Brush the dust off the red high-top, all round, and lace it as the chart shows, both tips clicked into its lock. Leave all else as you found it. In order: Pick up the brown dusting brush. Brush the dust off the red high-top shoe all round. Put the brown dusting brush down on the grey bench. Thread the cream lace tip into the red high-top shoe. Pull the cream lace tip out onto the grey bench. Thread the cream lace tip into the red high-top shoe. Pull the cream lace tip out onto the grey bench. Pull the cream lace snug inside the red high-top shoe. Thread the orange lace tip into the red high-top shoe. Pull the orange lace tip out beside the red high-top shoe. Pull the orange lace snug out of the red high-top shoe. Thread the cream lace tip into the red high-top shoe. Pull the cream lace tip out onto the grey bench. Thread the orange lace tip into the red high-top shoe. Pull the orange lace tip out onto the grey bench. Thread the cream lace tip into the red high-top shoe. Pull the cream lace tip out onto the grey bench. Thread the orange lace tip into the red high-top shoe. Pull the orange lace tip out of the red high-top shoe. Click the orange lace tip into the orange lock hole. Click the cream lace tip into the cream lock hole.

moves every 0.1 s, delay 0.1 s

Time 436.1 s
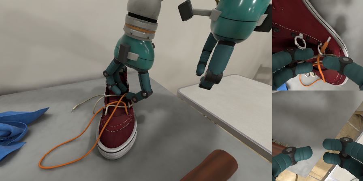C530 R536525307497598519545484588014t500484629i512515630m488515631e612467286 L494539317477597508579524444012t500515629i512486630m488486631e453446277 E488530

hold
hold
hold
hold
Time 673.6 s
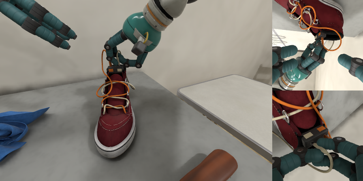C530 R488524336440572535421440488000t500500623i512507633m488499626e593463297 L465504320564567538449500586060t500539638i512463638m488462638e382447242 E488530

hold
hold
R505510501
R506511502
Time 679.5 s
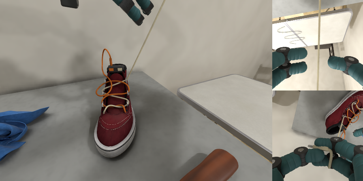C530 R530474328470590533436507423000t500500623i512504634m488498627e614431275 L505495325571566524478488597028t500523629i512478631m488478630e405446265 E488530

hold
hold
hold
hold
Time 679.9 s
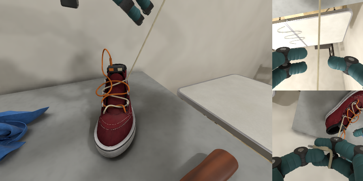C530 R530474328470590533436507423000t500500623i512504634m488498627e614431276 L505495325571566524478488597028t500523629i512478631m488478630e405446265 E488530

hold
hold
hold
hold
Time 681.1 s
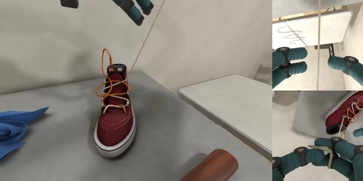C530 R530474328470590533436507423000t500500623i512504634m488498627e614431276 L505495325571566524478488597028t500523629i512478631m488478630e405446265 E488530

hold
hold
hold
hold
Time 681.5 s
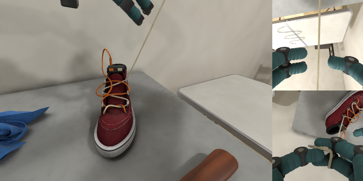C530 R530474328470590533436507423000t500500623i512504634m488498627e614431276 L505495325571566524478488597028t500523629i512478631m488478630e405446265 E488530

hold
hold
hold
hold
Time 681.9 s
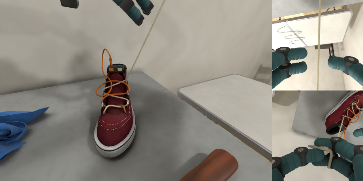C530 R530474328470590533436507423000t500500623i512504634m488498627e614431276 L505495325571566524478488597028t500523629i512478631m488478630e405446265 E488530

hold
hold
hold
hold
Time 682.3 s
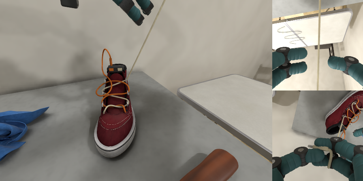C530 R530474328470590533436507423000t500500623i512504634m488498627e614431276 L505495325571566524478488597028t500523629i512478631m488478630e405446265 E488530

hold
hold
hold
hold
L501501500
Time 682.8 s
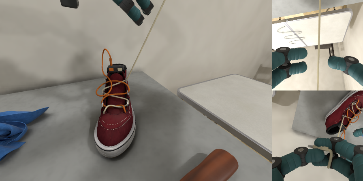C530 R530474328470590533436507423000t500500623i512504634m488498627e614431276 L505495325571566524478488597028t500523629i512478631m488478630e405446265 E488530

L504505502
L509510505
L517516507
L523520509e523507513
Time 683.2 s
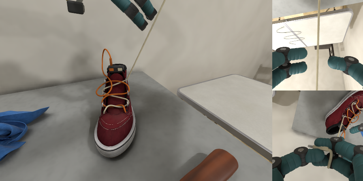C530 R530474328470590533436507423000t500500623i512504634m488498627e614431276 L507498327571566524478488597028t500523629i512478631m488478630e407447266 E488530

L526523509e526508514
L525522509
L519520506
L513512505
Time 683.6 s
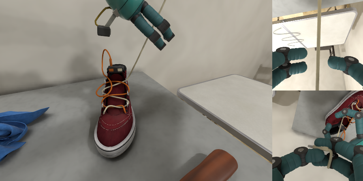C530 R530475328470590533436507423000t500500623i512504634m488498627e614431276 L518508330571566524478489597028t500523629i512478631m488478630e417452272 E488530

L506506503
hold
L500499500
hold
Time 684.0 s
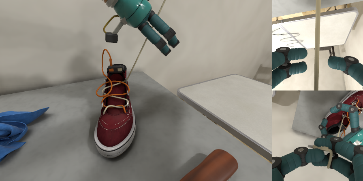C530 R530474328470590533436507423000t500500623i512504634m488498627e614431275 L520510331571566524478488597028t500523629i512478631m488478630e420455274 E488530

hold
hold
hold
hold
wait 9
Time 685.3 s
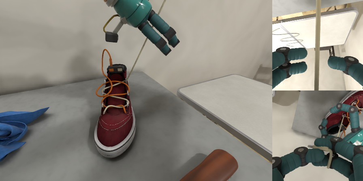C530 R530474328470590533436507423000t500500623i512504634m488498627e614431275 L520510331571566524478488597028t500523629i512478631m488478630e420454274 E488530

hold
hold
hold
hold
hold
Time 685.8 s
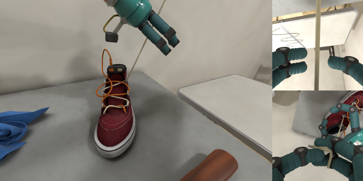C530 R530474328470590533436507423000t500500623i512504634m488498627e614431275 L520510331571566524478488597028t500523629i512478631m488478630e420454274 E488530

hold
hold
hold
Lt500496500i500505500m500505500
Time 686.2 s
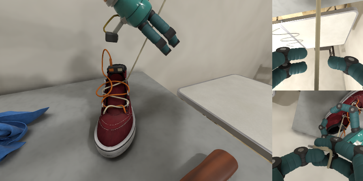C530 R530474328470590533436507423000t500500623i512504634m488498627e614431275 L520510331571566524478488597028t500523629i512478631m488478630e420454274 E488530

hold
Li500505500m500505500
Lt500497500i500505500m500505500
Lt500497500i500505500m500505500
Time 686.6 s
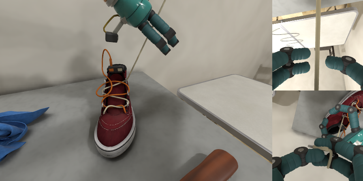C530 R530474328470590533436507423000t500500623i512504634m488498627e614431275 L520510331571566524478488597020t500519630i512483631m488483630e420454274 E488530

Lt500497500i500505500m500505500
Lt500496500i500505500m500505500
Lt500496500i500505500m500505500
Lt500496500i500505500m500505500
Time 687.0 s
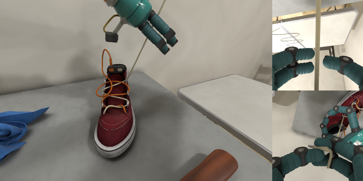C530 R530474328470590533436507423000t500500623i512504634m488498627e614431275 L520510331571566524478488597010t500515630i512489631m488488630e420454274 E488530

Lt500496500i500505500m500505500
Lt500496500i500505500m500505500
Lt500495500m500504500
Lt500495499
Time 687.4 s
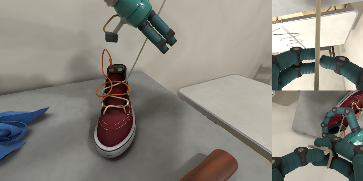C530 R530474328470590533436507423000t500500623i512504634m488498627e614431275 L520510331571566524478488597000t500511630i512494631m488494631e420454274 E488530

Lt500497499m500501500
Lt500496497i500504498m500504498
Lt500491494i500508495m500508495
Lt500486490i500512492m500512492
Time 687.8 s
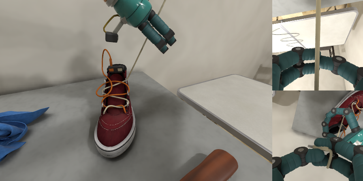C530 R530474328470590533436507423000t500500623i512504634m488498627e614431275 L520510331571566524478488597000t500506629i512497630m488497630e420454274 E488530

Lt500490493i500509495m500509495
R503504500500499501500 Lt500496498i500503499m500503499
R508511501500497503500 Lt500500501i500500501m500500501
R514521502500496507500 L500499499t500503501i500497501m500497501
